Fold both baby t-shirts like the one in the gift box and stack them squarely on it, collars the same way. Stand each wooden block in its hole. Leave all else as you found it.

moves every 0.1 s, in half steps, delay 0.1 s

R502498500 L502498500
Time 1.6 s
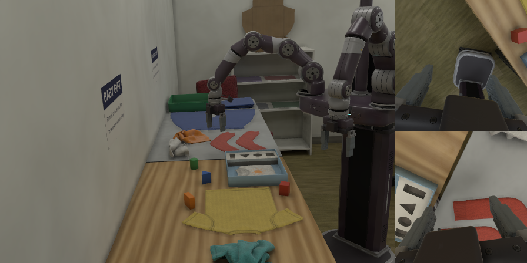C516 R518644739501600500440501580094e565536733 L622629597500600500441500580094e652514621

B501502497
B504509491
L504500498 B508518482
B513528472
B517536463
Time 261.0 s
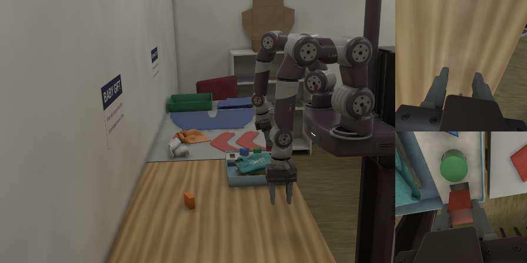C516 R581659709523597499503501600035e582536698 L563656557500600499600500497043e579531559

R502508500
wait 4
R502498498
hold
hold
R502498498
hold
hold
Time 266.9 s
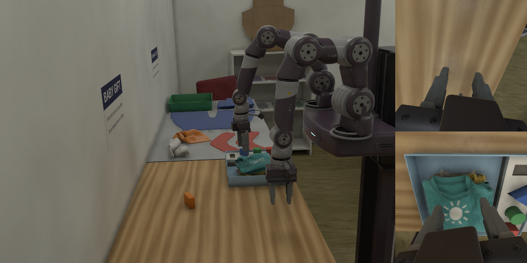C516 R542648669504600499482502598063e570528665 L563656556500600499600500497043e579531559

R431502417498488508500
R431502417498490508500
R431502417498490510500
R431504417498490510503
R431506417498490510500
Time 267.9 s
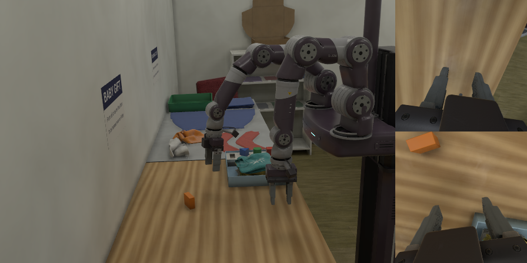C516 R505652625490599497465500594070e556547640 L563656556500600499600500497043e579531559

R433524421494492510500
R439526431494494510500
R451526449494494510500
R465526465496494510500
R480526482
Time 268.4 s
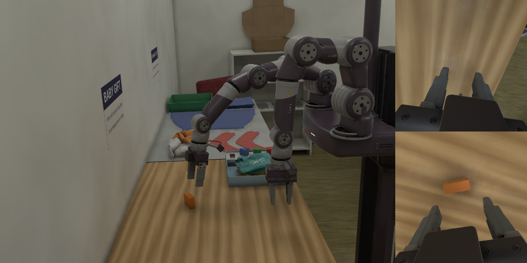C516 R489659608484598492459500591073e552565633 L563656556500600499600500497043e579531559

R488528492498498504500
R492526496
R496522500
R498512500
hold
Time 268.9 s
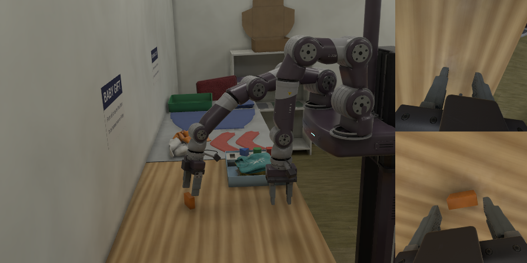C516 R486666606482598491457500590073e551573632 L563656556500600499600500497043e579531559

hold
hold
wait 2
R502498504
hold
hold
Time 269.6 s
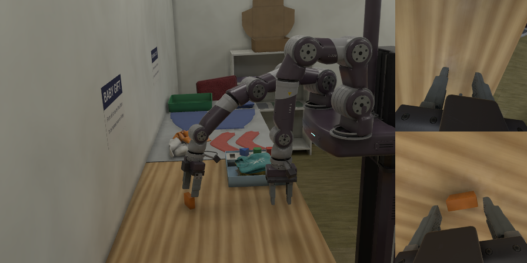C516 R485666606482598491457500591073e551573632 L563656556500600499600500497043e579531559

hold
R500504502
R498514500500500500497
R496522500
R496526500
R496520500
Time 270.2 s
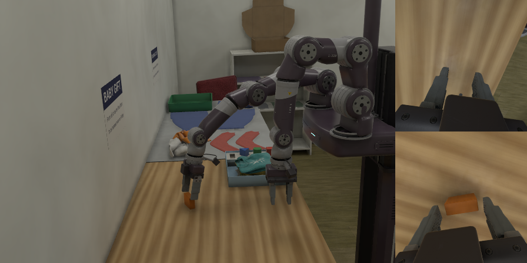C516 R484671606482598491457500590073e551579632 L563656556500600499600500497043e579531559

R498514500
R500506500
hold
hold
R502498502500500500496
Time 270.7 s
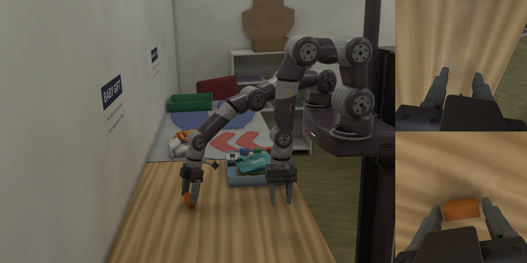C516 R484673605482598491457500591070e551582632 L563656556500600499600500497043e579531559

hold
R502498502500500500497
hold
R502496502500500502496
hold
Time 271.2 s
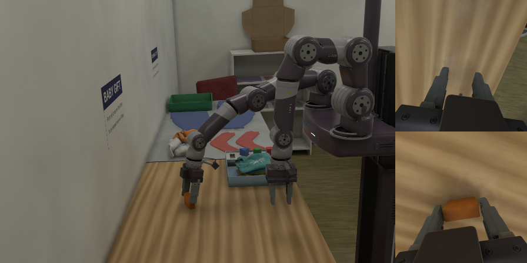C516 R484673605482598491457500591059e551582632 L563656556500600499600500497043e579531559

hold
hold
R504500500500500498496
hold
R502498502498500500496
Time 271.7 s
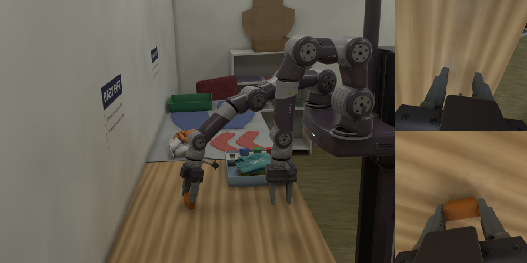C516 R484673605482598492457500591056e551582632 L563656556500600499600500497043e579531559

R502498502
hold
hold
R504486502
R504472502
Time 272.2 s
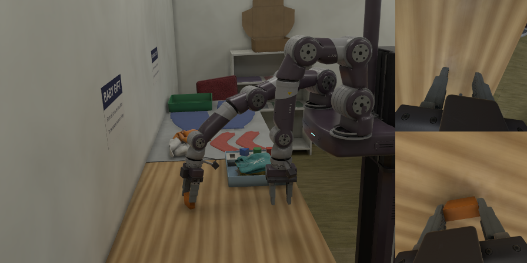C516 R484672605482598491457501591055e551580632 L563656556500600499600500497043e579531559

R506456504
R508452504
R510452504
R510458506
R514464516502504500500
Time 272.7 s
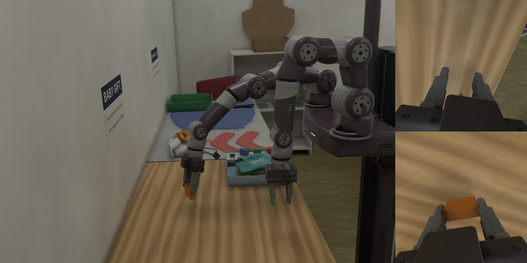C516 R485661606481598491457501591055e551568633 L563656556500600499600500497043e579531559

R518470530500508500500
R525470548500510500500
R531472565500510498500
R535476579500510498500
R539478589500512498500
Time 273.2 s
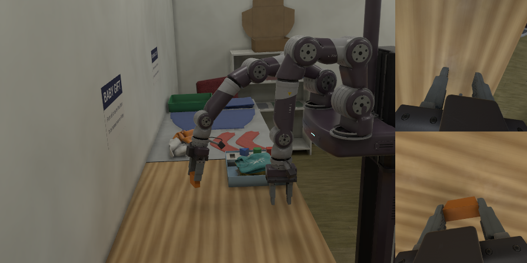C516 R492654620481598492465501594055e554553640 L563656556500600499600500497043e579531559

R542480599502512500500
R544484603502510500500
R544490601502510498500
R542492597502510498500
R540496595502512498500
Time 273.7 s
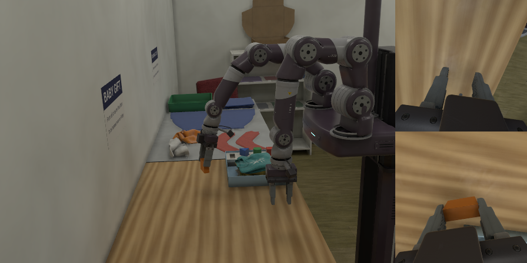C516 R503651645480598494474500597055e559541654 L563656556500600499600500497043e579531559

R540498597500512500500
R540500601500512500500
R540500605502512500500
R540500607502512498500
R540500607502512498500
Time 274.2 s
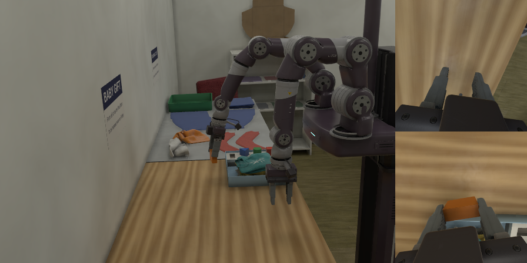C516 R513651672480598496485501599055e563537669 L563656556500600499600500497043e579531559

R540500601502512500500
R542500595502510500500
R541500585502510500500
R539502575502512500500
R539502565502510500500
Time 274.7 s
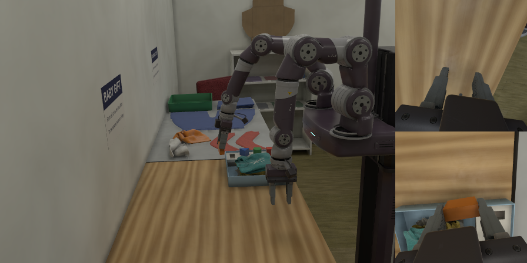C516 R523651695479598498495501600055e570536682 L563656556500600499600500497043e579531559

R541504557500508498500
R541508551500506498500
R539510545502506500500
R535512535502506500500
R526512526
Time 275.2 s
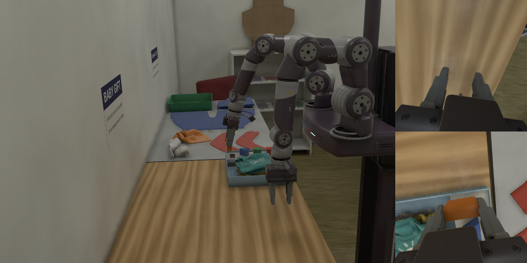C516 R532653708479598500501501600055e575537690 L563656557500600499600500497043e579531559

R516516514500504500500
R508518506
R504520502
R504518502
R504516502
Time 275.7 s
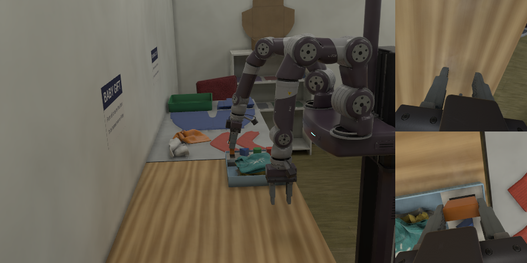C516 R534659710480598500503501600055e575541692 L563656556500600499600500497043e579531559

R504514500
hold
hold
hold
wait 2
R502498498
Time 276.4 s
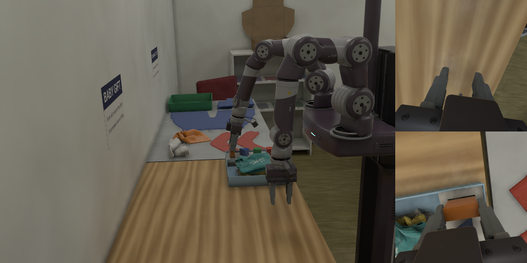C516 R535661710479598500503501600055e575543693 L563656556500600499600500497043e579531559

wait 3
R500500498
R500504500
R502506500
R502508500
R502508500
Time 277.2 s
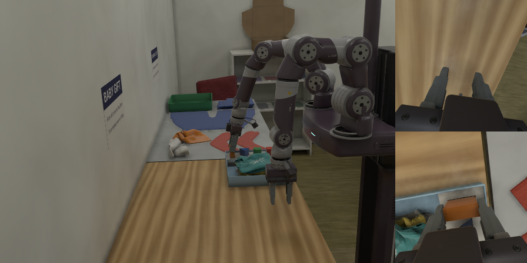C516 R535662711479598500503501600055e574545693 L563656556500600499600500497043e579531559

R502508498
R502510498
R502516498
R502520498
R502520498
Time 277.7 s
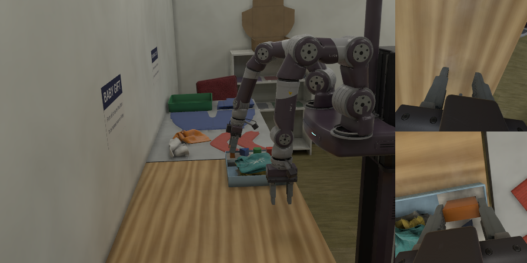C516 R535664710479598500503500600056e574546693 L563656556500600499600500497043e579531559

R502518500
R502516500
hold
R500512498
hold
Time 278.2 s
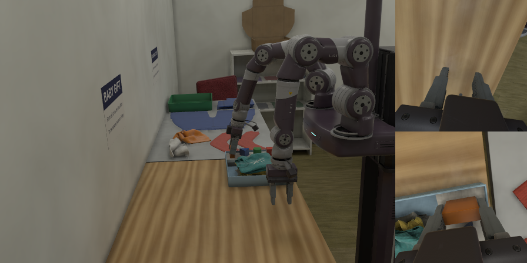C516 R535665711479598500503500600055e574547693 L563656556500600499600500497043e579531559

hold
R500504498
R500498498
R500494498
R500490498500500498500
R502490500500500494500
